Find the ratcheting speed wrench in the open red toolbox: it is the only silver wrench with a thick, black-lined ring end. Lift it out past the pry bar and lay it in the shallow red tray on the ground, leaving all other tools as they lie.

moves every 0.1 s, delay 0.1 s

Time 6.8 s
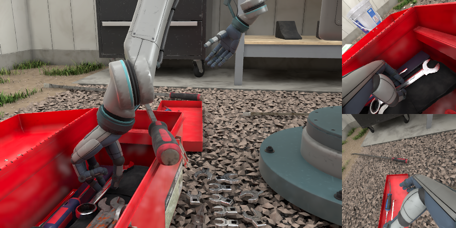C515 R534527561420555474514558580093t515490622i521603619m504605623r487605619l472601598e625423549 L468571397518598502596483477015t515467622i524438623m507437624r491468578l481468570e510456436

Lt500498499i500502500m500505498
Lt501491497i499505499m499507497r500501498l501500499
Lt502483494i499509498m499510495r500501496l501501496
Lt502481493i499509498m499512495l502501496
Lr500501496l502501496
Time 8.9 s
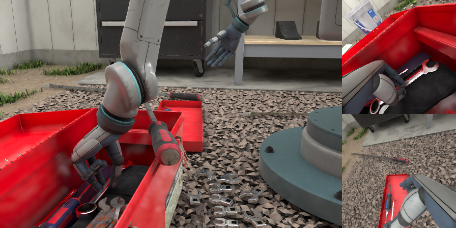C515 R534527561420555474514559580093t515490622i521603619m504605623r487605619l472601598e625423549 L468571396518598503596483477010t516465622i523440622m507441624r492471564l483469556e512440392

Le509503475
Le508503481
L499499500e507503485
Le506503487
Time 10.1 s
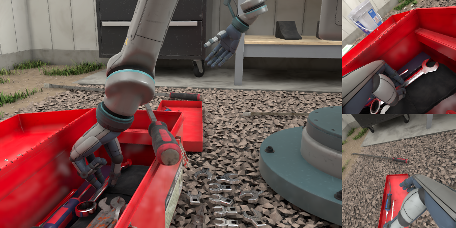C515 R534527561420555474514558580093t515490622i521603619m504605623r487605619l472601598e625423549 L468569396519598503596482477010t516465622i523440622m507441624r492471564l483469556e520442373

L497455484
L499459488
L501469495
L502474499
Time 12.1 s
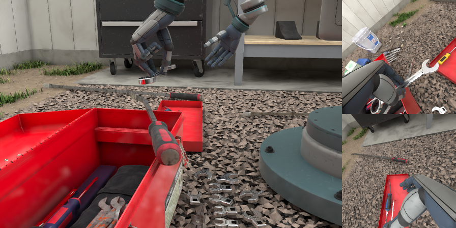C515 R534527561420555474514558580093t515490622i521603619m504605623r487605619l472601598e625423549 L492523441521598502595480477010t515465622i523440622m507440624r492471564l483469556e548399419

L516515550501500501500e487510520
L515517550501501502500e483513517
L513518549502500503500e484516522
L513520549502500504500e486519528
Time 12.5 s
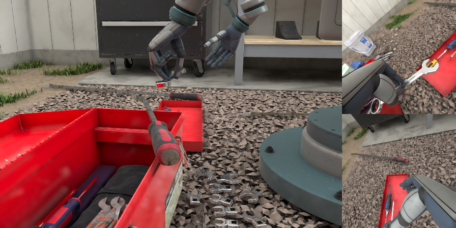C515 R534527561420555474514558580093t515490622i521603619m504605623r487605619l472601598e625423549 L500531466519598502595482476010t515465622i523440622m507440624r492471564l483469556e544403430

L512521547502500504500e488522531
L512524548502500504500e490525534
L511526546501500505500
L510529544501500505500
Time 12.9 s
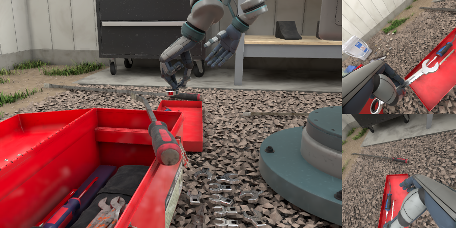C515 R534527561420555474514558580093t515490622i521603619m504605623r487605619l472601598e625423549 L505539484514599504596487476010t515465622i523440622m507440624r492471564l483469556e540413445

L510532543502500505500
L509535541502500504500e495540531
L508538537502500504500e489544524
L506542532e485549518
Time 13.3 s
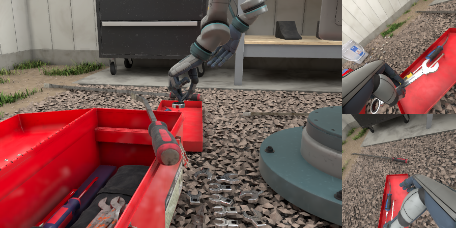C515 R534527561420555474514558580093t515490622i521603619m504605623r487605619l472601598e625423549 L510555506507600505597495476010t515465622i523440622m507440624r492471564l483469556e539428460

L504546526501500502500e484554513
L502543517e486549507
L500532508
L498519503
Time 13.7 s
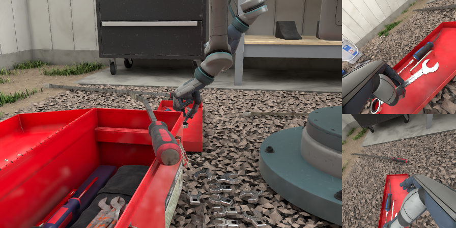C515 R534527561420555474514558580093t515490622i521603619m504605623r487605619l472601598e625423549 L512574517504600506597497477010t515465622i523440622m507440624r492471564l483469556e533450467

L498508501
hold
hold
L500499499
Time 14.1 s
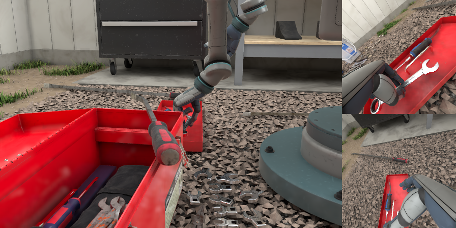C515 R534527561420555474514558580093t515490622i521603619m504605623r487605619l472601598e625423549 L512579518504600507597498476010t515465622i523440622m507440624r492471564l483469556e533455468

L500500499
L499502500
L498504500500501501500
L499505500
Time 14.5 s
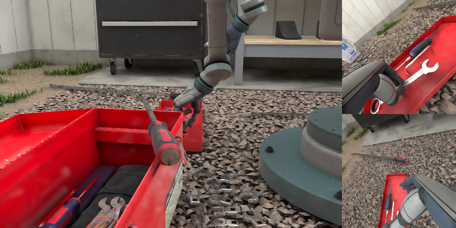C515 R534527561420555474514558580093t515490622i521603619m504605623r487605619l472601598e625423549 L512580518504600507597498476010t515465622i523440622m507440624r492471564l483469556e533455468

L499505500500501500500
L499505500
L499505500
L500505500
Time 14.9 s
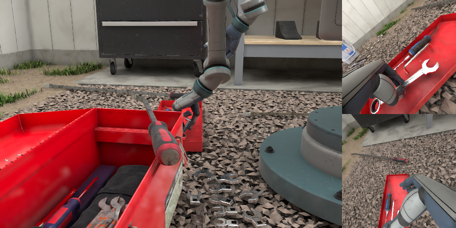C515 R534527561420555474514558580093t515490622i521603619m504605623r487605619l472601598e625423549 L511583518503600506597498475010t515465622i523440622m507440624r492471564l483469556e533458468

L500505499
L500505500
L500505500
L500505500
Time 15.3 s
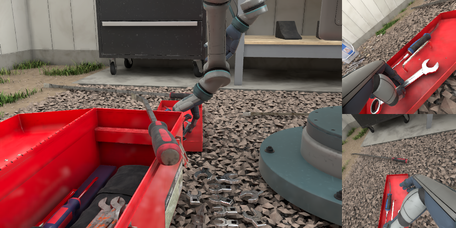C515 R534527561420555474514558580093t515490622i521603619m504605623r487605619l472601598e625423549 L511585518503600506597498475010t515465622i523440622m507440624r492471564l483469556e533460468

L500505500
L500499500
hold
hold
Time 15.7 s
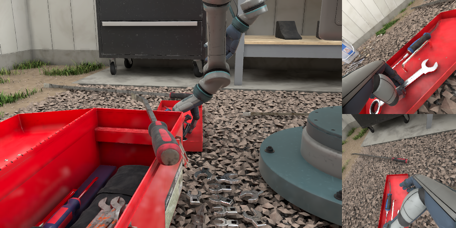C515 R534527561420555474514558580093t515490622i521603619m504605623r487605619l472601598e625423549 L511585518503600506597499475010t515466622i523440622m506441623r492471564l483469556e533461468

hold
hold
hold
L500500500t500490496i500503499m499506497
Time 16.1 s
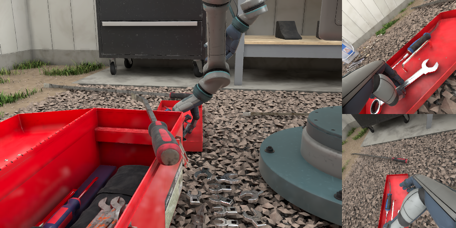C515 R534527561420555474514558580093t515490622i521603619m504605623r487605619l472601598e625423549 L511585518503600506597499475010t515466622i523440622m506441624r492471564l483469556e533461468

Lt500499500i500501500m500501500r500500499
Lt500502500i500498500m500498500r500501500
Lt500504500i500496501m500496500r499500500
Lt500505500i500493501m500491500r500500503l500500502
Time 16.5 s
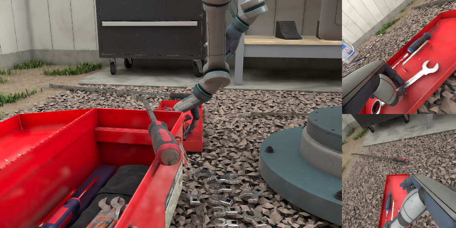C515 R534527561420555474514558580093t515490622i521603619m504605623r487605619l472601598e625423549 L511585518503600506597499475013t515468622i523440622m506440624r492472564l483469556e533461468

Li500495500r500499505l500500507
Lt500502500m500496500l500500510
Li501499500r499498509l500500506
Lm500501499l500499507
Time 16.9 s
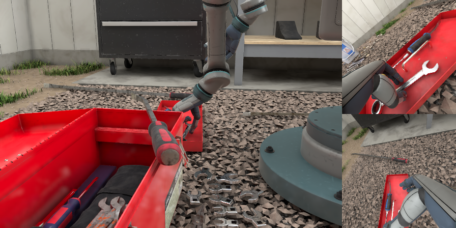C515 R534527561420555474514558580093t515490622i521603619m504605623r487605619l472601598e625423549 L511585518503600506597499475024t515472622i523434623m506433624r492471570l482469563e533461468

Lr499498506l500499506
L500495499r500499503
L501486499r500499502
L501476500501500502500l500499502
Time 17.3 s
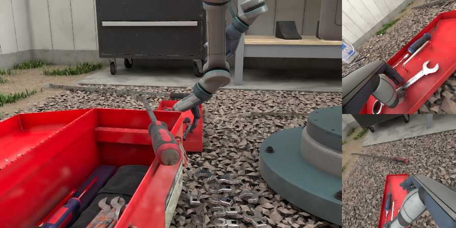C515 R534527561420555474514558580093t515490622i521603619m504605623r487605619l472601598e625423549 L511584517503600506597498475024t515472622i524433623m506434623r491469578l482468569e533460468

L502467499502499507500e503475498
L505464499502499511500t500502500i500498500m500497501e503476497
L506465498503499514500e503480497
L508467498504499516500t500504500i500496500m500496500e505484499
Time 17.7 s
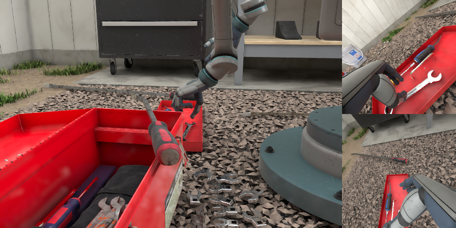C515 R534527561420555474514559580093t515490622i521603619m504605623r487605619l472601598e625423549 L512570517492599509597511476025t515473622i524433623m506432623r491468579l482468570e533450467

L510467498504499517500e508488502
L510470498504499515500t500503500i500496500m500497500e508491503
L509475498503499513500t500502500e507494503
L506484498502499509500m500498500e504498502
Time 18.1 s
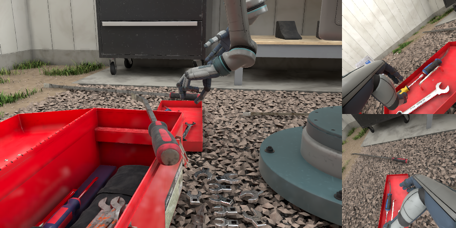C515 R534527561420555474514558580093t515490622i521603619m504605623r487605619l472601598e625423549 L515556517469594515592534479033t515476622i524429623m506429623r491468579l482468570e536444467

L503493499
hold
hold
hold
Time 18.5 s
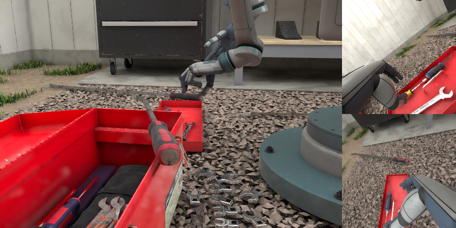C515 R534527561420555474514558580093t515490622i521603619m504605623r487605619l472601598e625423549 L516553516464592516590539480035t515477622i524427623m506427623r491468579l482468570e537443468

hold
hold
hold
hold
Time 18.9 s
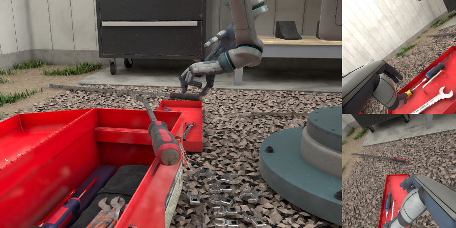C515 R534527561420555474514558580093t515490622i521603619m504605623r487605619l472601598e625423549 L516553516464592516590539480035t515477622i524427623m506427623r491468579l482468570e537443468

hold
hold
hold
hold
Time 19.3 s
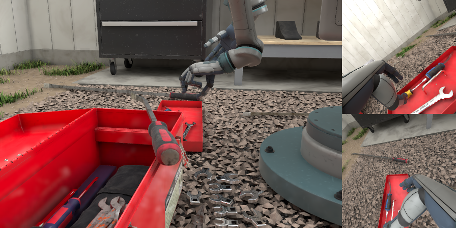C515 R534527561420555474514558580093t515490622i521603619m504605623r487605619l472601598e625423549 L516553516464592516590539480035t515477622i524427623m506427623r491468579l482468570e537443468

done
